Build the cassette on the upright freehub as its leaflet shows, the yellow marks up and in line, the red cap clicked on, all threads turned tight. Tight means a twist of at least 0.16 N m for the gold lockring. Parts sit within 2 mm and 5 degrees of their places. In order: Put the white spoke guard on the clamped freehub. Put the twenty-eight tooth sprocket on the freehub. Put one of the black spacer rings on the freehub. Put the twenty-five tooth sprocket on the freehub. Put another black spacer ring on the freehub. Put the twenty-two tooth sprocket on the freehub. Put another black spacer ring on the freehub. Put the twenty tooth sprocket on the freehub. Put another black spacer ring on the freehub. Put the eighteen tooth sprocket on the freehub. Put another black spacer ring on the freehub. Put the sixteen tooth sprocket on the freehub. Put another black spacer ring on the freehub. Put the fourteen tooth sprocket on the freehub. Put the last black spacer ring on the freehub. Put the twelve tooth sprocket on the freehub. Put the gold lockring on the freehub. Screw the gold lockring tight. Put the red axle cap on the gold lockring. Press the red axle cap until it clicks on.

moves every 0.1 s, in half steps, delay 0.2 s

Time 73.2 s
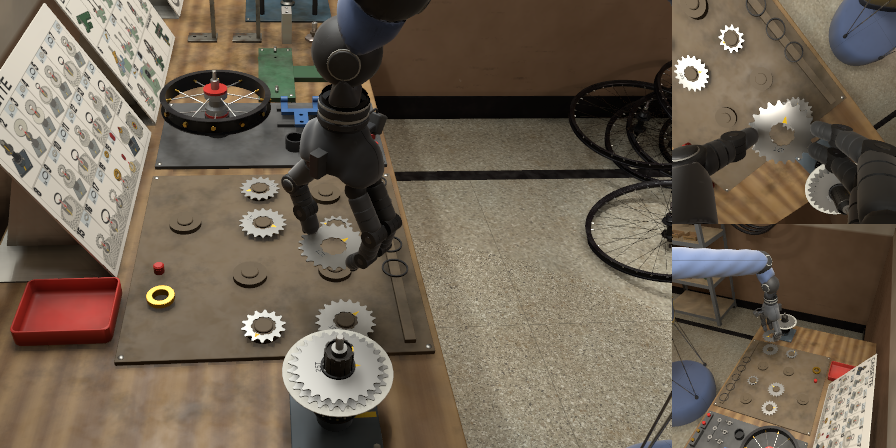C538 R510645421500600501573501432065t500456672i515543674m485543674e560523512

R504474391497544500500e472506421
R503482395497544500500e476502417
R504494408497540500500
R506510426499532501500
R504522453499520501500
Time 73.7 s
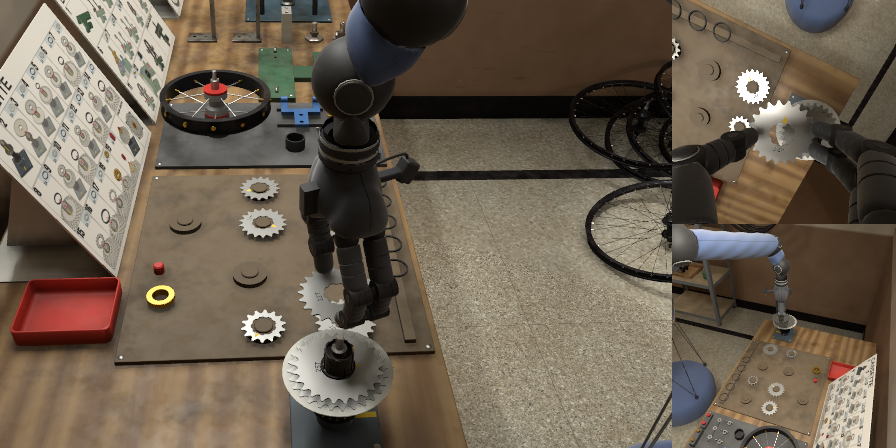C538 R510639392500600501538501408065t500456672i515543674m485543673e554519487

R504528479497510500500
R501522496
R501514501
hold
R504498499
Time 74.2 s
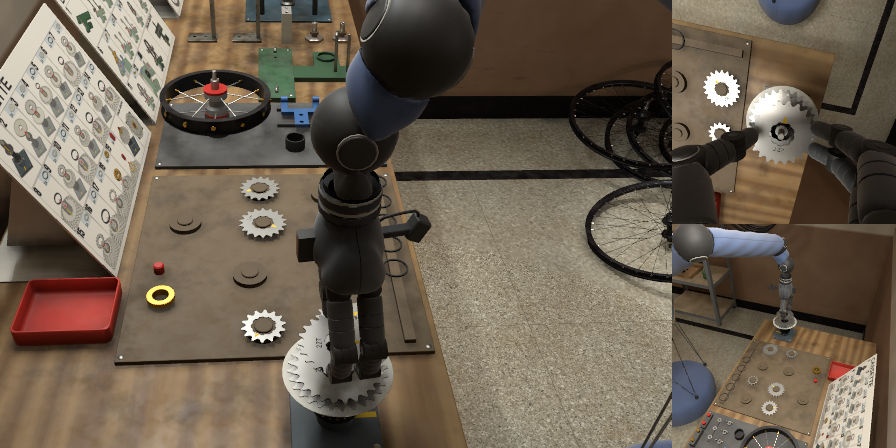C538 R511645380500600501521501402065t500456672i515543674m485543673e550522477

hold
hold
hold
hold
hold
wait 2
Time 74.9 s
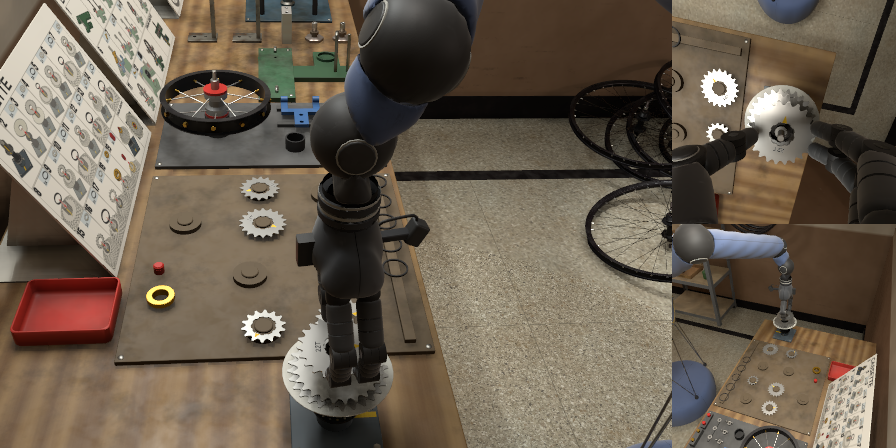C538 R511646380500600500522500402065t500456672i515543674m485543673e550523477

R504500501
R506504503
R506504503
R504502501
R503500500
R503500500
hold
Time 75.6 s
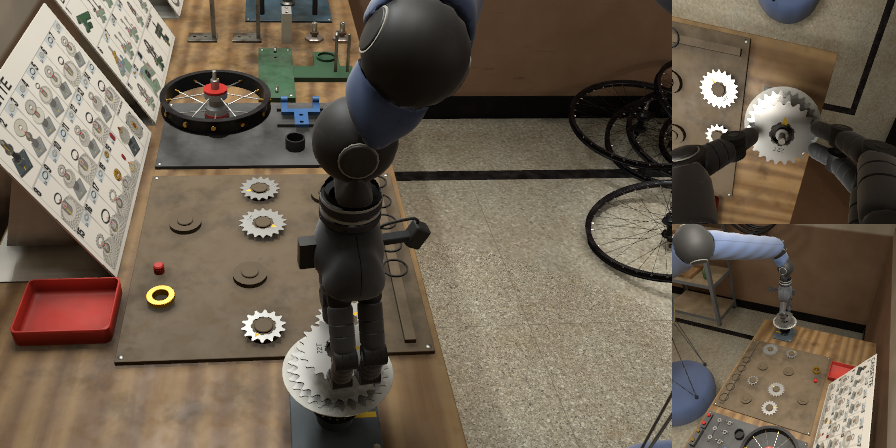C538 R511648381500600500522500402064t500456672i515542674m485543673e549523477

hold
R503498500
R501496499
hold
R503498500
R503498500500498500500
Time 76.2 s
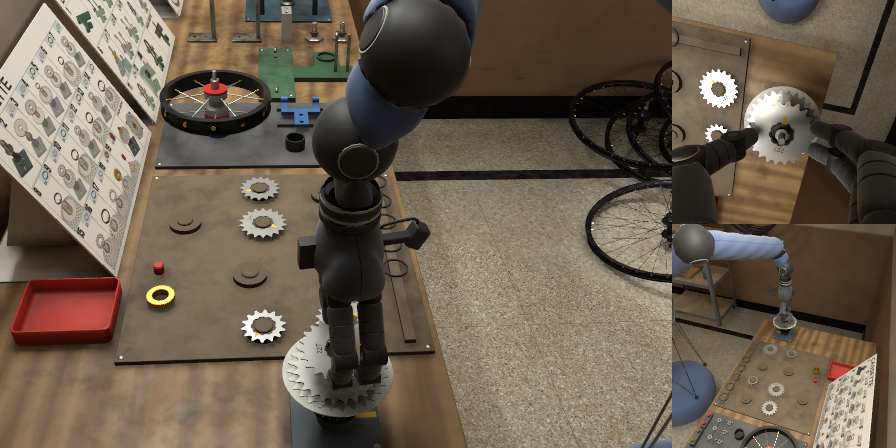C538 R511648380500600500522500402064t500456672i515542674m485543673e549523477

hold
hold
R503496500501502501500
R503498500
hold
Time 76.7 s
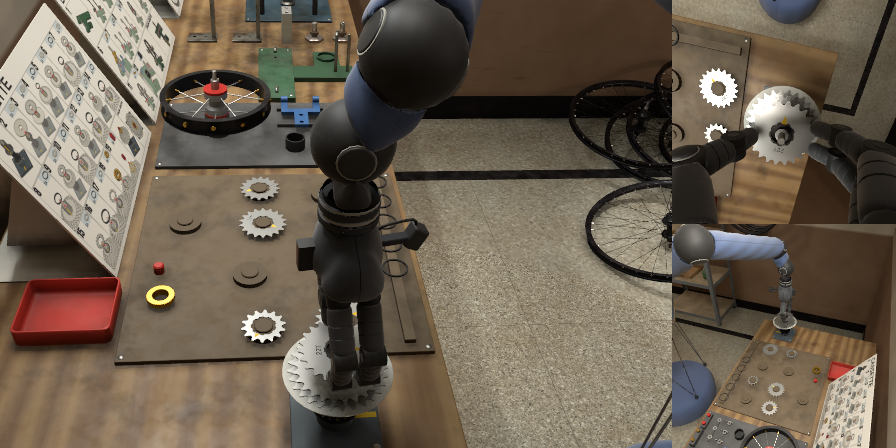C538 R511648380500600500523500403064t500456672i515542674m485543673e549523477

hold
hold
R503502500
R503508500
R503516500
R504520501
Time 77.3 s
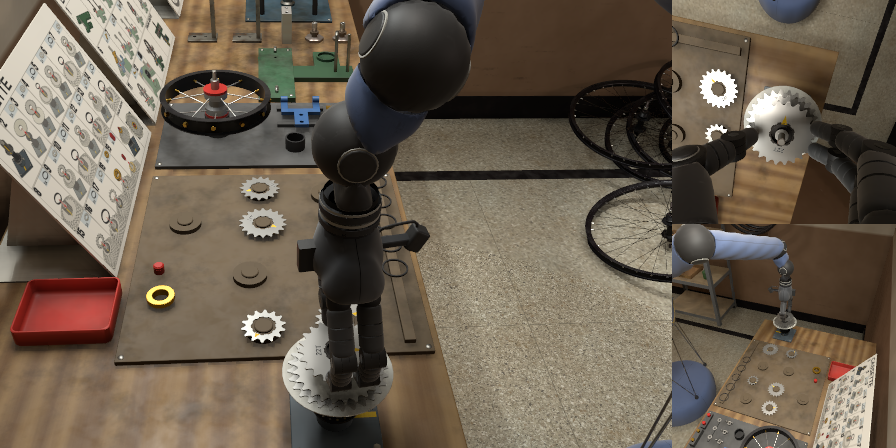C538 R511649380500600501522501402064t500456672i515542674m485543673e549523476

R504518501
R503510500
R503502500
hold
hold
